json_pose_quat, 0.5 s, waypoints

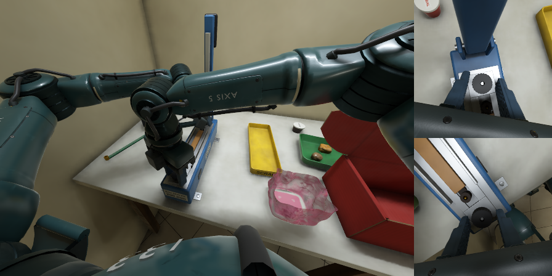R 298 153 96, 0 0 -100, -42 -91 0, 41. L 565 147 98, 42 -19 -89, -41 -91 0, 41. Base. Head 14 40. Camera 111 21 404, 74 19 -64, 25 -97 0
{"right": {"position": [0.298, 0.153, 0.096], "rotation": [0.002, 0.976, -0.216, 0.001], "gripper": 0.041}, "left": {"position": [0.565, 0.147, 0.098], "rotation": [0.049, 0.949, -0.206, 0.232], "gripper": 0.041}, "base": [0.000, 0.000, 0.000], "head": [0.251, 0.701]}

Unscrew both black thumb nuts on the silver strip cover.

{"right": {"position": [0.300, 0.155, 0.096], "rotation": [0.001, 0.810, -0.586, 0.000], "gripper": 0.035}, "left": {"position": [0.566, 0.147, 0.099], "rotation": [0.140, 0.788, -0.568, 0.193], "gripper": 0.035}, "head": [0.251, 0.698]}
